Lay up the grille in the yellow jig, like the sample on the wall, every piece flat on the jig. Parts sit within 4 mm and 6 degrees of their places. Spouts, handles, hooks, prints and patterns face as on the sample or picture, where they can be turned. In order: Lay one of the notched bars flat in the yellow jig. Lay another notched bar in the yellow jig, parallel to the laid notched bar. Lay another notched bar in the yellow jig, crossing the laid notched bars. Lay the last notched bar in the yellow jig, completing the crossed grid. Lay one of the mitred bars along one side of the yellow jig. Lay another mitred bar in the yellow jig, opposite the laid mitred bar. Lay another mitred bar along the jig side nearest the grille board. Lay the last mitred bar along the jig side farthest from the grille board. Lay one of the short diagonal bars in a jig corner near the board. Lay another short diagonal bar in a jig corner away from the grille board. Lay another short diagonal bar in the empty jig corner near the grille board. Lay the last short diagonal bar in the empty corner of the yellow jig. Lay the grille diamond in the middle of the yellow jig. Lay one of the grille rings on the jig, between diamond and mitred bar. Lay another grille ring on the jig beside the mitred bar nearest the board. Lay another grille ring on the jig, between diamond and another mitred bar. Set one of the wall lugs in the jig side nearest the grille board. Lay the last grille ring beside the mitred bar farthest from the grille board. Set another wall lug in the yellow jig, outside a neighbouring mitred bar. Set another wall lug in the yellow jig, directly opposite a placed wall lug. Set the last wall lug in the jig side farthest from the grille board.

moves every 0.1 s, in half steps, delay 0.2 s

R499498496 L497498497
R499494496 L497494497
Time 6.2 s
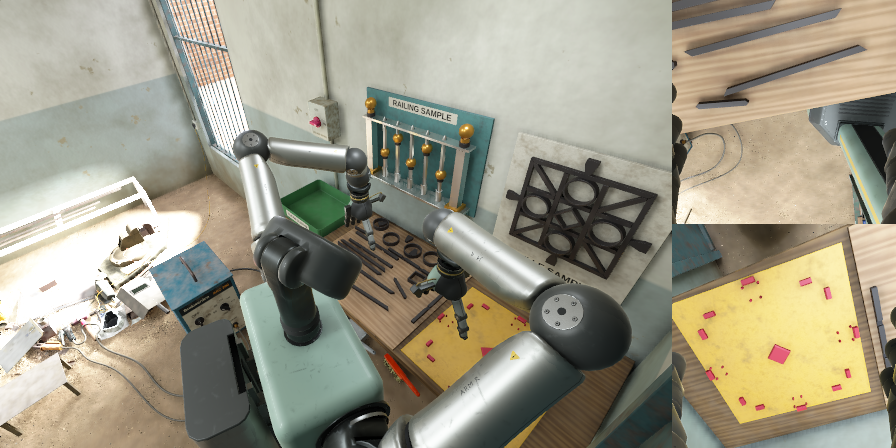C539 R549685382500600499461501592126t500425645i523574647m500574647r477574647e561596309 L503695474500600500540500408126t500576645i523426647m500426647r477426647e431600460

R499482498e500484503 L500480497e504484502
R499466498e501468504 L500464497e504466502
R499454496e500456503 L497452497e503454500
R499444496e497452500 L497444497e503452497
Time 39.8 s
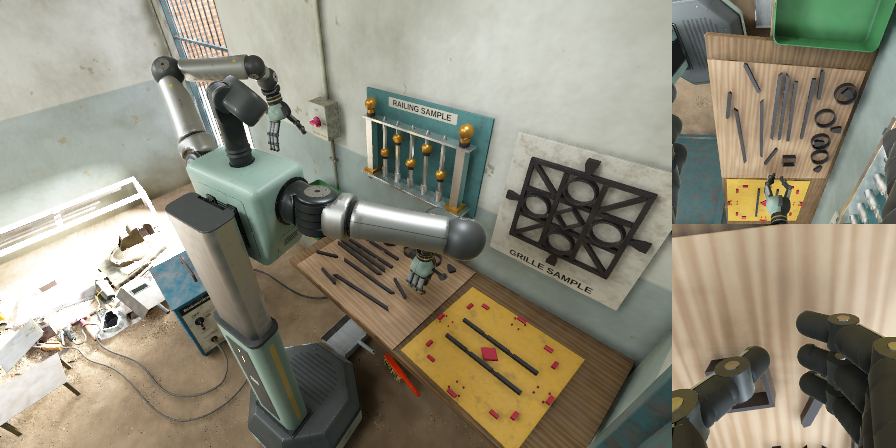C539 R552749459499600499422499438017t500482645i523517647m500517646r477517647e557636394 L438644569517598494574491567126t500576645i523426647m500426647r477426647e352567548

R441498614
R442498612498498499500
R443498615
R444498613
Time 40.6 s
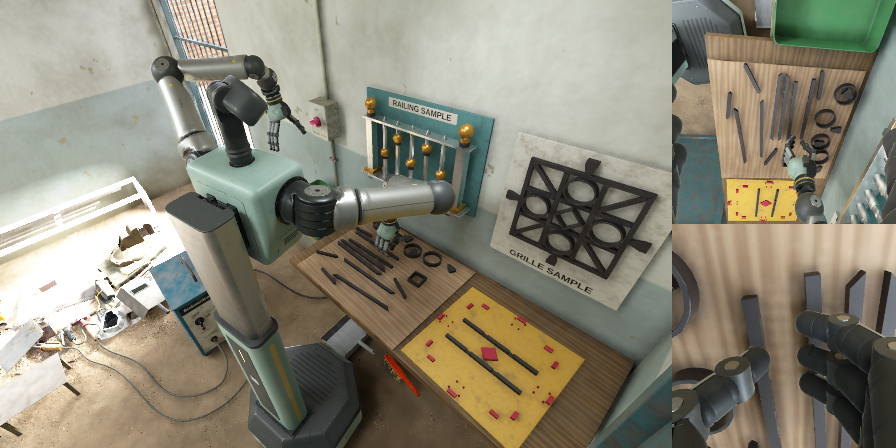C539 R528749509500600498422499437017t500482645i523517647m500517646r477517647e556643446 L438644569517598494574491567126t500576645i523426647m500426647r477426647e352567548

R467514564
R479516541
R490516520
R497516505
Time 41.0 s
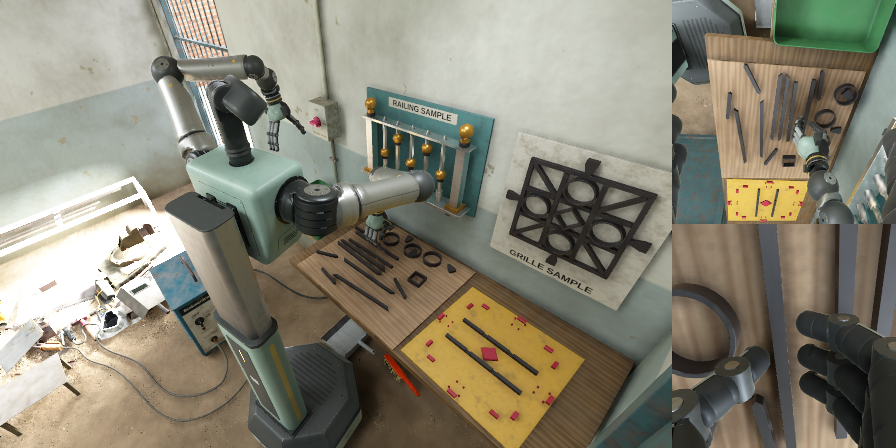C539 R520752526501600498423499436017t500482645i523517647m500517646r477517647e546646465 L438645569518598494574491567126t500576645i523426647m500426647r477426647e351567548

hold
R500502496
hold
hold
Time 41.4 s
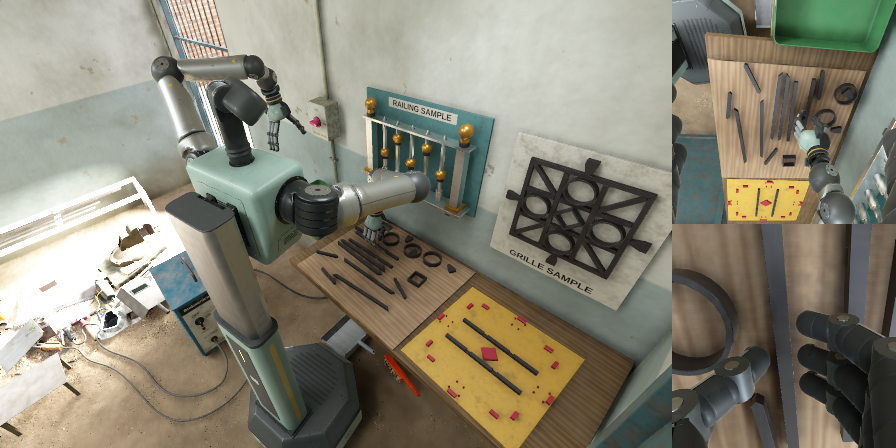C539 R519754528501600499423500436017t500482645i523517647m500517646r477517647e544648468 L438644569518598494574491567126t500576645i523426647m500426647r477426647e351567548

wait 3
R500498496
hold
R502498497
hold
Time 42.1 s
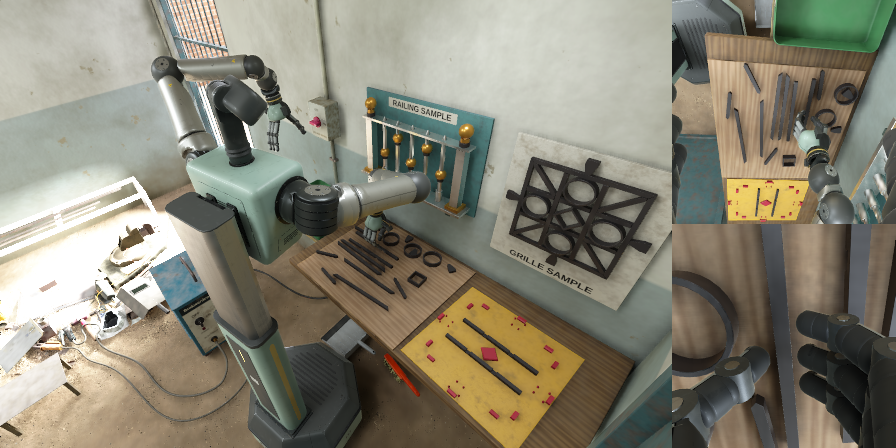C539 R519754527501600499423500436017t500482645i523517647m500517646r477517647e544648468 L438644569518598494574491567126t500576645i523426647m500426647r477426647e351567548

hold
R499508497
R499518497
R500522496
R501520498
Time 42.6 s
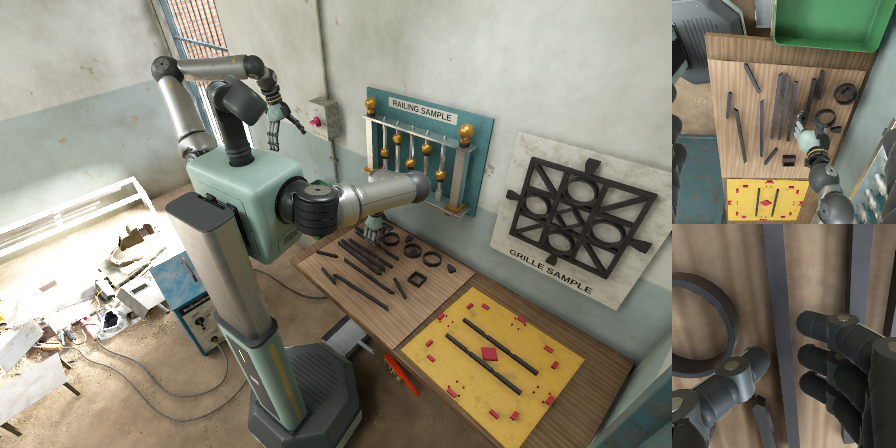C539 R520755527501600499423500436017t500482645i523517647m500517646r477517647e544648468 L438644569518598494574491567126t500576645i523426647m500426647r477426647e351567548

R499516497
R499512497
R501506498
hold
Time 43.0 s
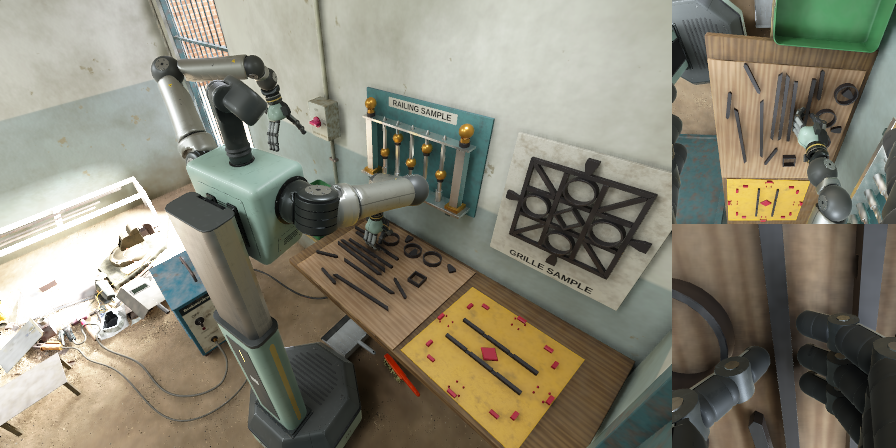C539 R520760527501600499423500436017t500482645i523517647m500517646r477517647e543651468 L438644569518598494574491567126t500576645i523426647m500426647r477426647e351567548

hold
Rt500503500i500497500m500497500r500496500
R499502497t500505500i500495500m500496500r500495500
Rm500496500r500495500
Rt500505500i500495500m500495500r500495500
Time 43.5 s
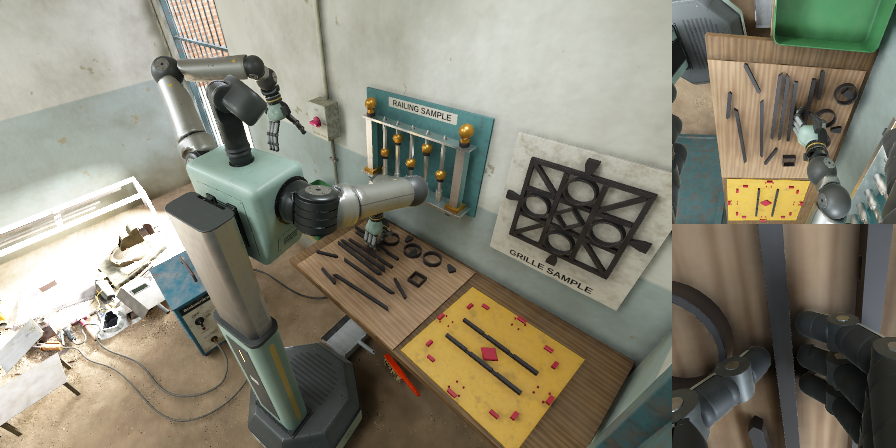C539 R520760527501600499423500436015t500482645i523516647m500516646r477516647e542651468 L438644569518598494574491567126t500576645i523426647m500426647r477426647e351567548

Rt500505500i500495500m500495500r500495500
Rt500500499i500498500m500495500r500499500
Rt500505498i500498499m500498499r500498499
Rt500510496i500496498m500496498r500495498
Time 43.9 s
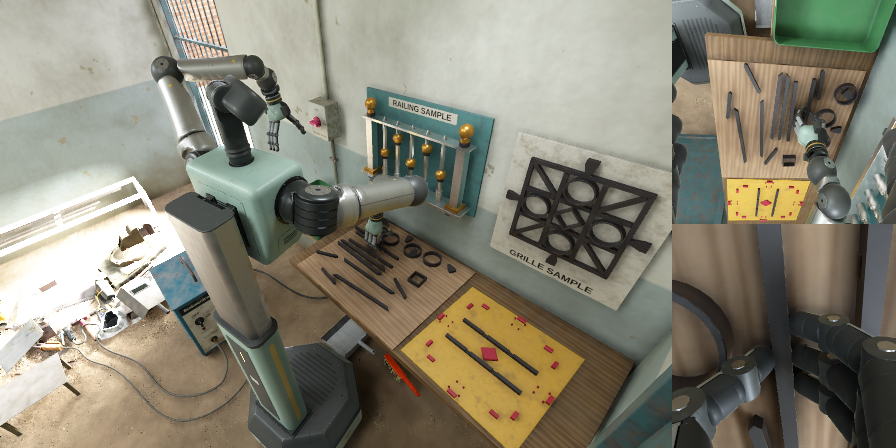C539 R520760527501600499423500436009t500485646i523511647m500511647r477512647e542651468 L438644569518598494574491567126t500576645i523426647m500426647r477426647e351567548

Rt500515493i500494497m500495497r500493497
R500500496
R500494496t500514494i500493497m500494497
R500484496
R499470497
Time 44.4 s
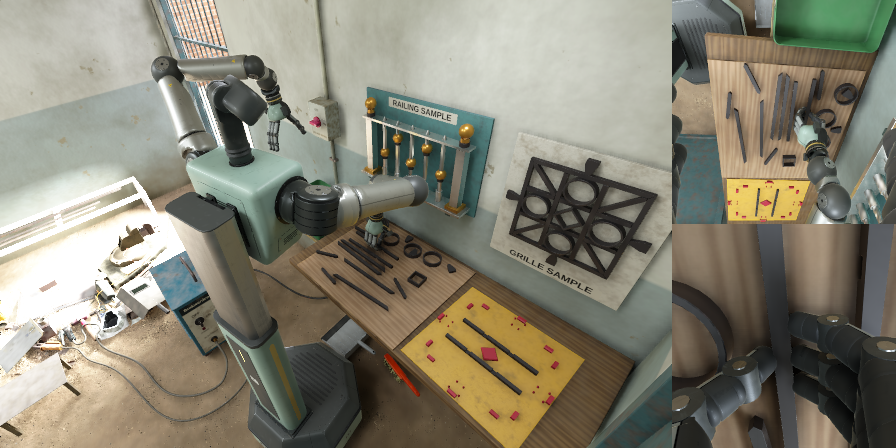C539 R520760527501600499423500436007t500487644i523511646m500511646r477511646e543651468 L438645569518598494574491567126t500576645i523426647m500426647r477426647e352567548

R500462496
R510460476502508501500
R525464452500516500500
R543472423500526500500
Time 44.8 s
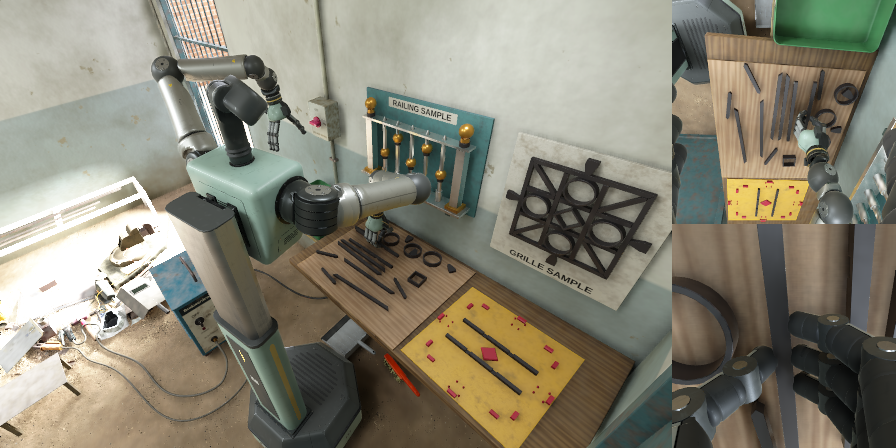C539 R520755527501600499423500437007t500487644i523511646m500511646r477511647e544649467 L438644569518598494574491567126t500576645i523426647m500426647r477426647e351567548

R551482402500534500500e548486407
R556490391500540500500e545488394
R557492389500540500500e536490388
R558496388499540502500e527490388
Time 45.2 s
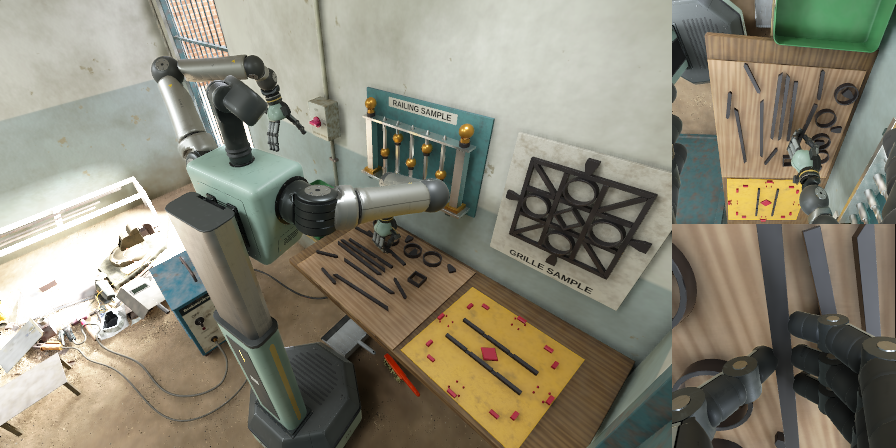C539 R530750509501600499411501455007t500487644i523511646m500511646r477512647e553646452 L438645569518598493574491567126t500576645i523426647m500426647r477426647e351567548

R559498386500542500500e520488381
R558498388500542500500e512484383
R558496388500540500500
R557498389500540500500
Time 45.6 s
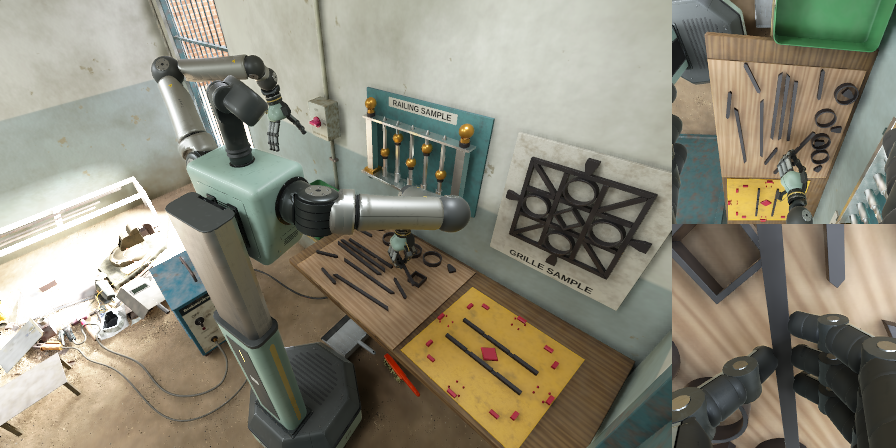C539 R542750485501600499401501484007t500487644i523511646m500511646r477512647e560643427 L438644569518598494574491567126t500576645i523426647m500426647r477426647e351567548

R558498388500540500500
R557498389500540500500
R559496390500540500500
R559498390500540500500
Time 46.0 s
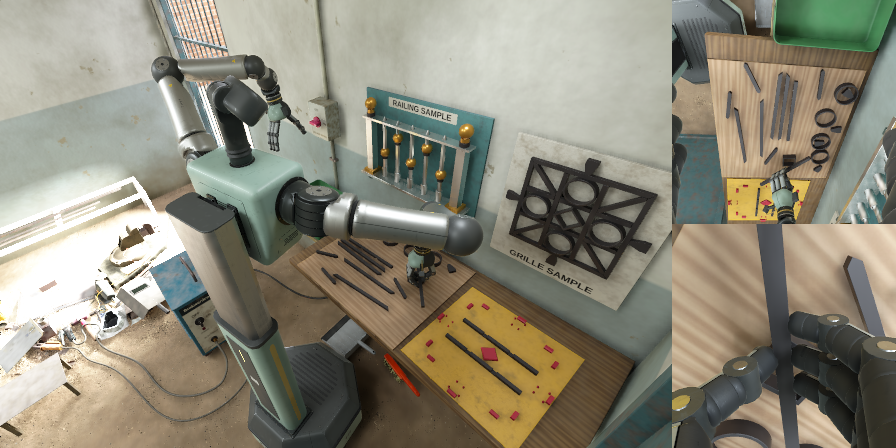C539 R555750461500600499401500514007t500487644i523511646m500511646r477512647e558640401 L438644569518598494574491567126t500576645i523426647m500426647r477426647e352567548

R560498389498540499500
R556496391498540499500
R557496389500542500500
R559500390501542498500
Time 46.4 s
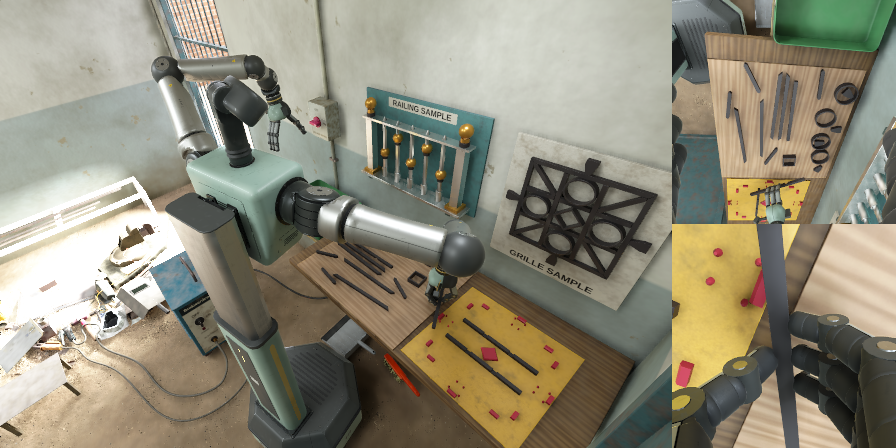C539 R568750437500600498410501544007t500487644i523511646m500511646r477512647e552635382 L438644569518598494574491567126t500576645i523426647m500426647r477426647e352567548

R555502393500538500500
R550506401500534500500t500512495m500493497r500492497
R542508418498530499500
R531512439498524499500
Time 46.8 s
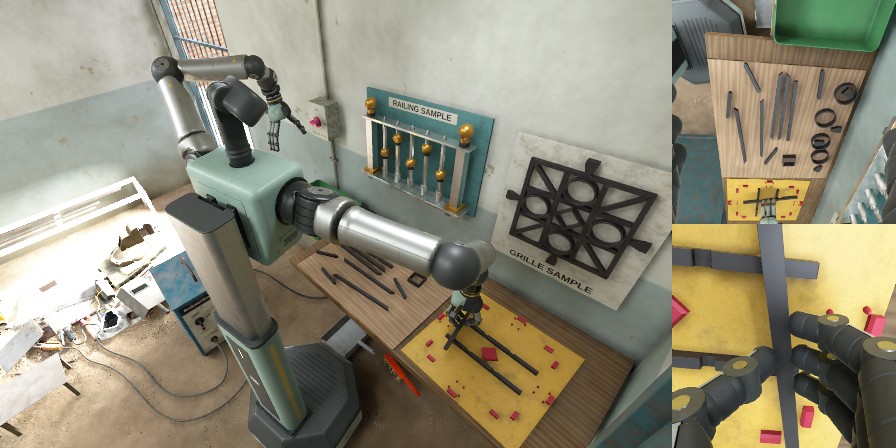C539 R581751413499600499427500568007t500487644i523511646m500511646r477512647e545631370 L438644569518598494574491567126t500576645i523426647m500426647r477426647e352567548

R521516459501516498500
R508520479501508498500
R499518494
R497510501
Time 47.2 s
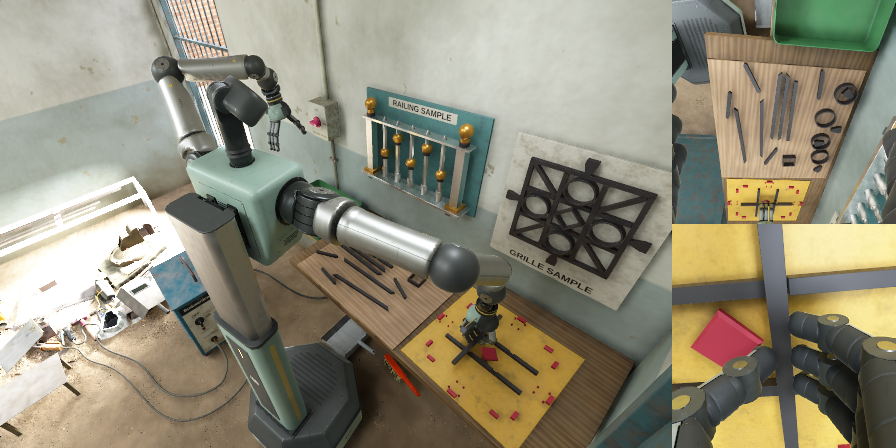C539 R587754401499600499439501579007t500487644i523511646m500511646r477511647e544631368 L438644569517598494574491567126t500576645i523426647m500426647r477426647e352567548

hold
hold
hold
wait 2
R496496502
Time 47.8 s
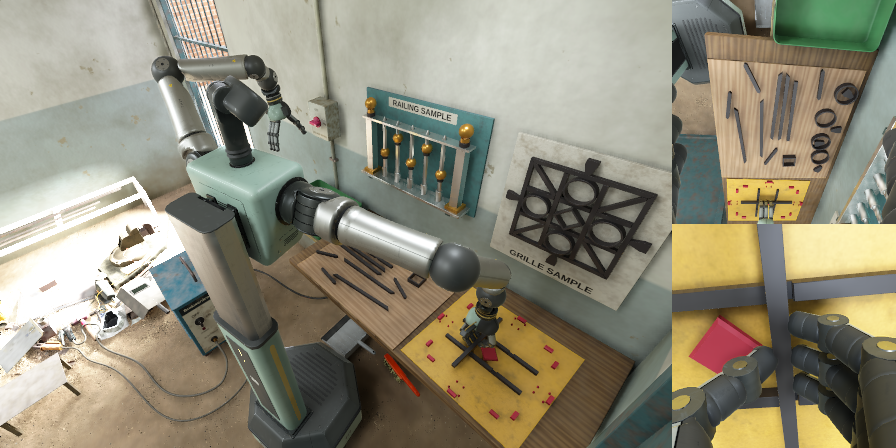C539 R587757401500600498439501579007t500487644i523511646m500511646r477511647e545632369 L438644569517598494574491567126t500576645i523426647m500426647r477426647e352567548

hold
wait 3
R496498500501500498500
R496500500
R496504500501500498500
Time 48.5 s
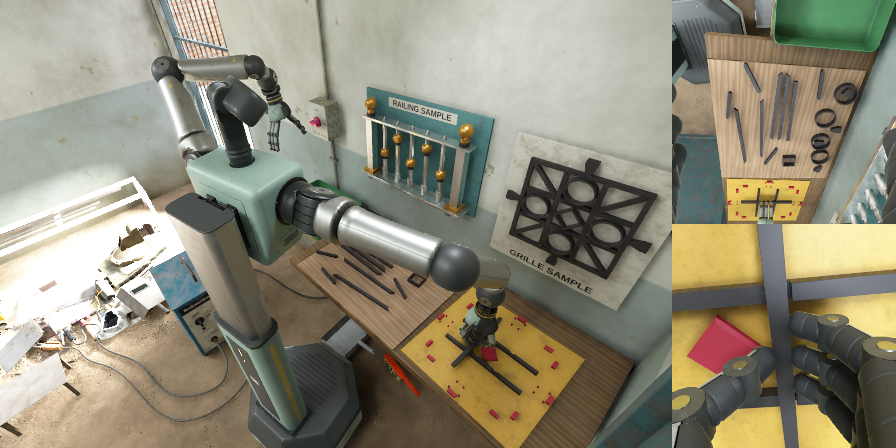C539 R587757401500600498439501579007t500487644i523511646m500511646r477511647e545632369 L438644569517598494574491567126t500576645i523426647m500426647r477426647e352567548

R497506501
R497506501
R497504501
R498502499
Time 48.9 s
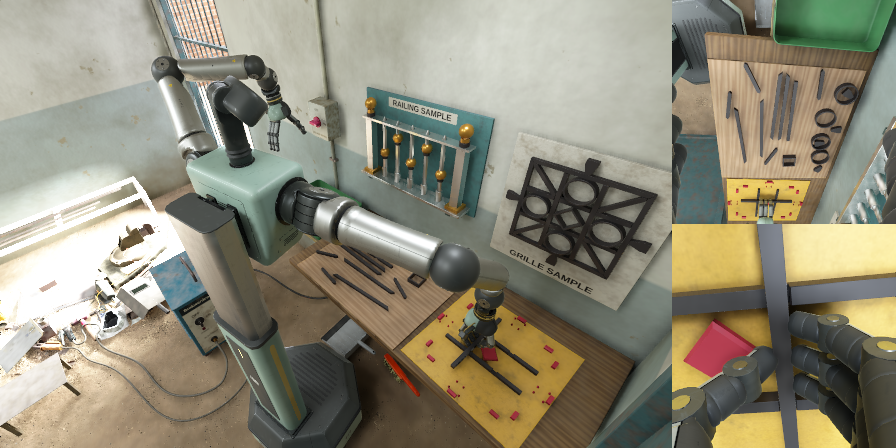C539 R587758401501600499439501579007t500487644i523511646m500511646r477511647e545632369 L438644569517598494574491567126t500576645i523426647m500426647r477426647e352567548

R498502499
R497502498
R497502498
hold
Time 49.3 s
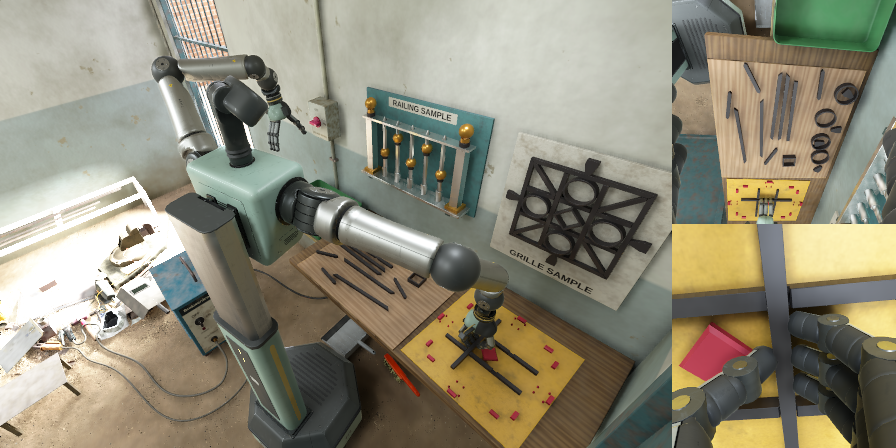C539 R587760401501600499439501579007t500487644i523511646m500511646r477511647e546633370 L438644569517598494574491567126t500576645i523426647m500426647r477426647e352567548

hold
hold
R498498499t500506498i500496499m500496499r500496499
R498496499t500499500i500499500m500499500r500499500
R498490499i500501500m500501500r500501500
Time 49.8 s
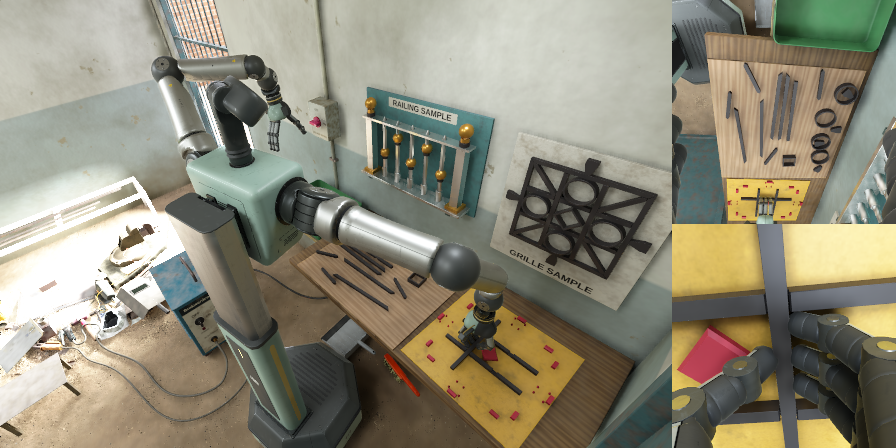C539 R587761401501600499439501579007t500487644i523511646m500511646r477511647e546633370 L438644569517598494574491567126t500576645i523426647m500426647r477426647e352567548

R498484499t500499500
R498474499t500499499i500501499m500501499r500501499
R495466504500498500500t500499500i500501500m500502500r500502500
R483460520500492500500t500498500i500503500m500503500r500503500
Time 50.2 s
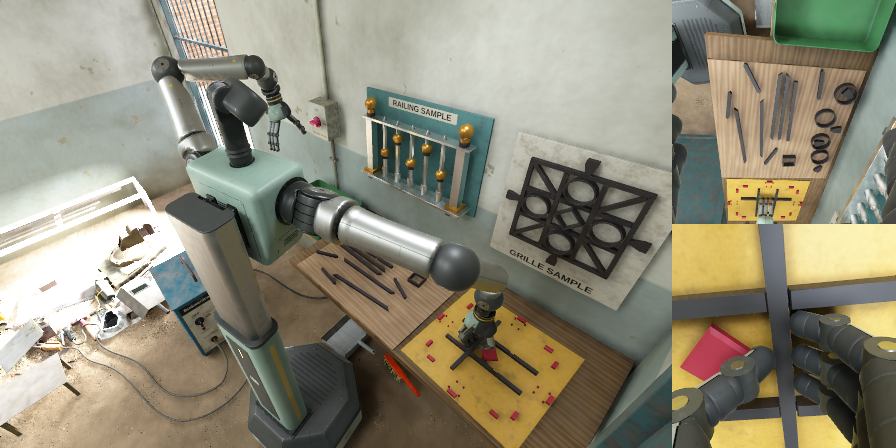C539 R587759401501600499439501579010t500485645i523512647m500512646r477513647e545632370 L438644569517598494574491567126t500576645i523426647m500426647r477426647e352567548

R470460540500484500500
R457468562500474500500
R445476581500468500500
R441484588500464500500i500501500
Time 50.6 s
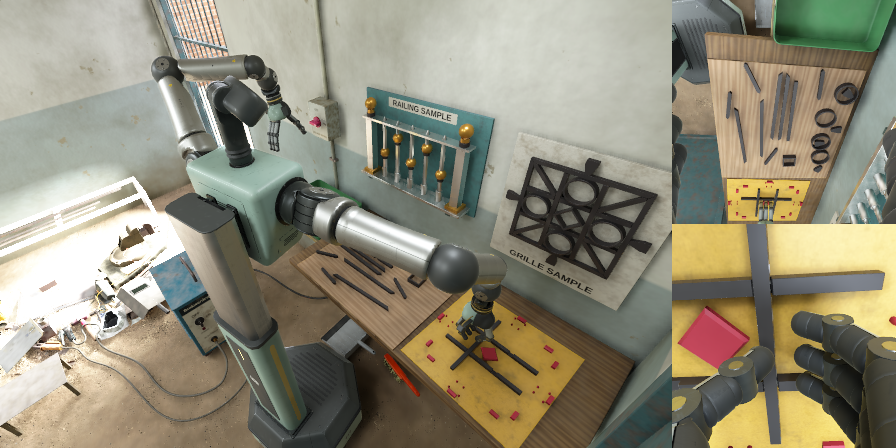C539 R584752405501600499434501575013t500484644i523514647m500515646r477515647e543630367 L438644569517598494574491567126t500576645i523426647m500426647r477426647e352567548

R440490590500462500500t500499500
R438496589500464500500
R437496590500464500500
R437498590500464500500e534518559
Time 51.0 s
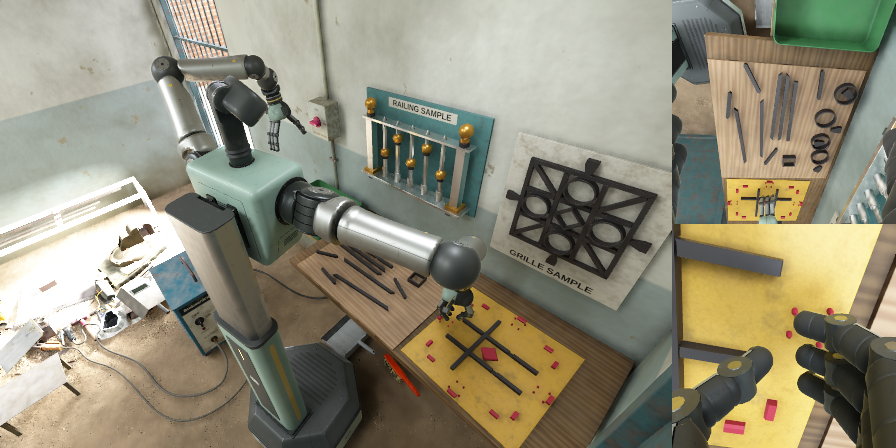C539 R572749424501600500417501556014t500483644i523515647m500515646r477515647e546631371 L438644569517598494574491567126t500576645i523426647m500426647r477426647e352567548

R440498590500464500500e535514569
R440496592500462500500
R436498588499462502500
R438498589499464502500
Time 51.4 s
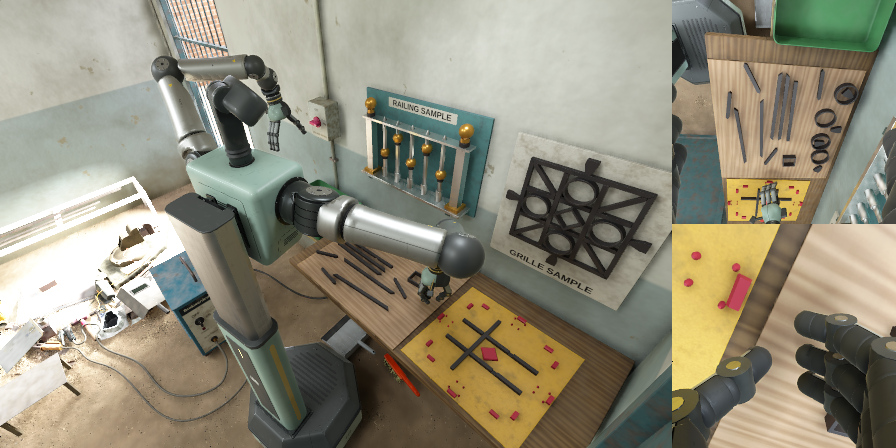C539 R560748444501600500405501531015t500483644i523516647m500515646r477515647e552635382 L438644569517598494574491567126t500576645i523426647m500426647r477426647e352567548

R439498587500464500500
R438498589500464500500
R438498589500464500500e513516607
R439498591500464500500
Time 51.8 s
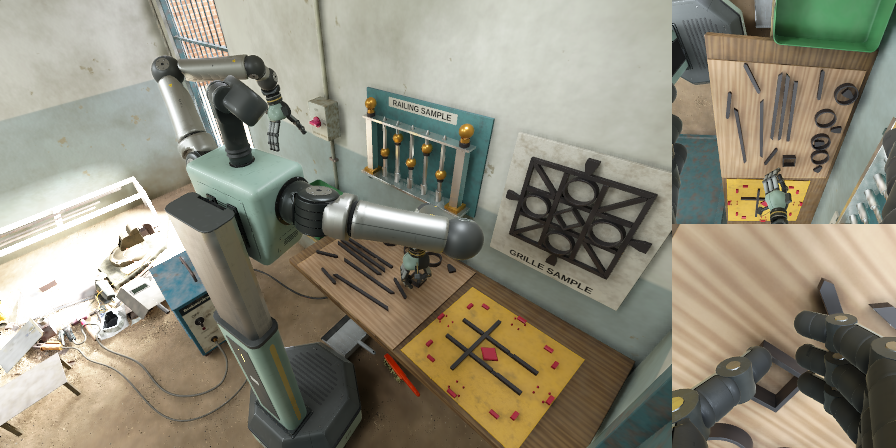C539 R547748463500600499400500504015t500483644i523516647m500515646r477515647e558640400 L438644569517598494574491567126t500576645i523426647m500426647r477426647e352567548

R440498590500464500500
R438498589500462500500
R440500590500462500500
R441500588500464500500
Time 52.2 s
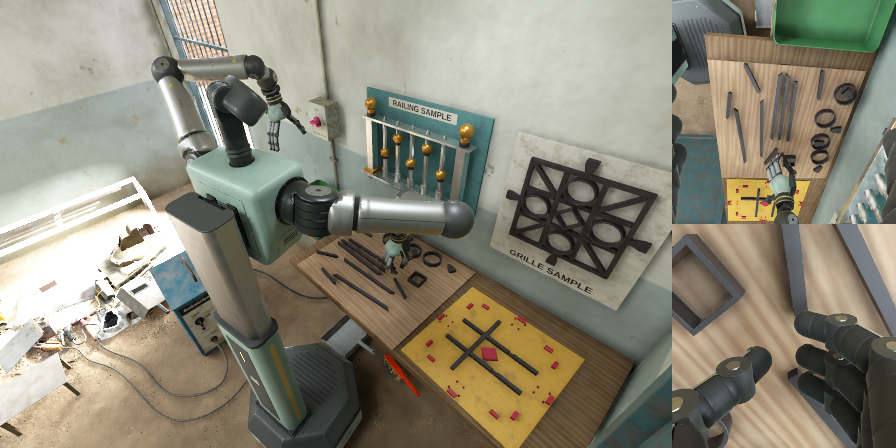C539 R534748483500600499403500477015t500483644i523516647m500515646r477515647e560643423 L438644569517598494574491567126t500576645i523426647m500426647r477426647e352567548

R441502588500464500500e471506607
R442506582500466500500
R450508573500470500500
R460512557500476500500
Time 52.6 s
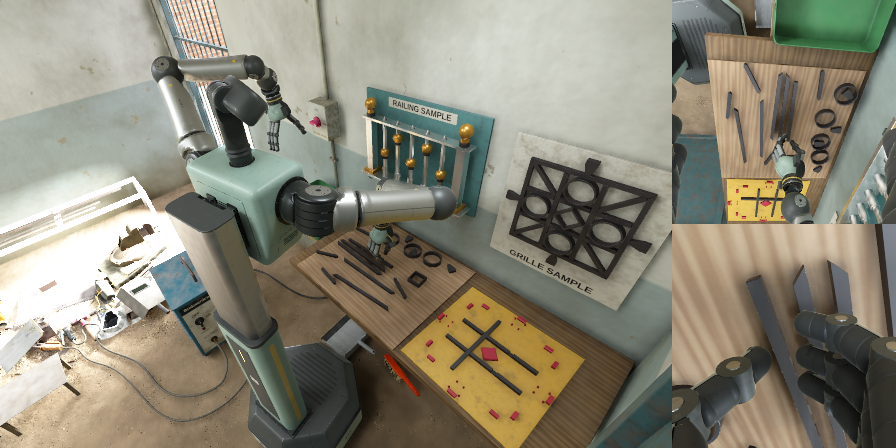C539 R521749503500600499413500450015t500483644i523516647m500515646r477515647e555646446 L438644569517598494574491567126t500576645i523426647m500426647r477426647e352567548

R473514540501484498500
R487516518503492499500
R496516502
R500510496
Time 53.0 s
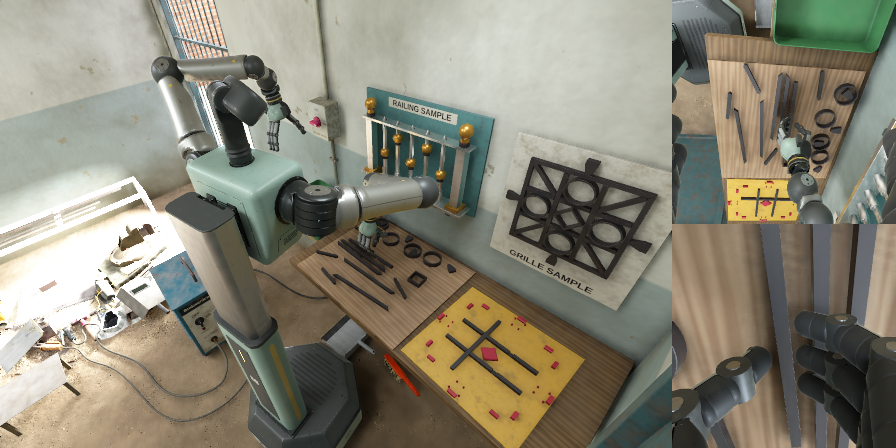C539 R512752516501600498424500435015t500483644i523516647m500515646r477515647e548648461 L438645569518598494574491567126t500576645i523426647m500426647r477426647e352567548

R499504497500500500500
hold
R499498497
R501500498
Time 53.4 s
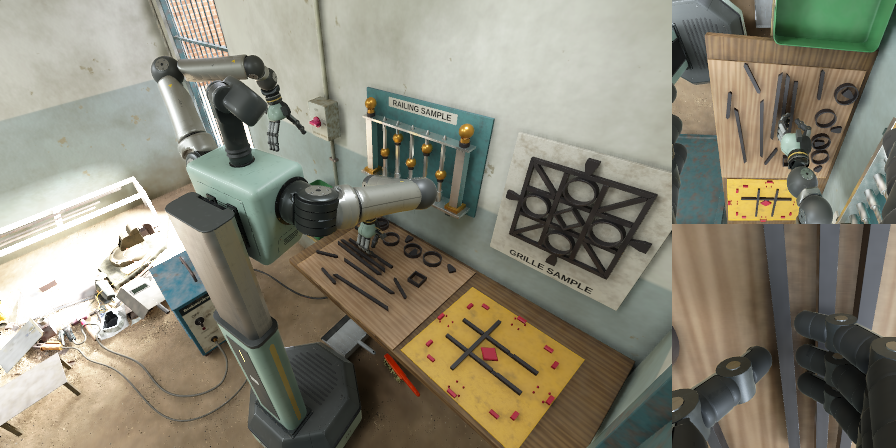C539 R512754517501600499424500434015t500483644i523516647m500515646r477515647e547650462 L438644569518598494574491567126t500576645i523426647m500426647r477426647e351567548

R502508497
R502516497
R502520497
R501520498
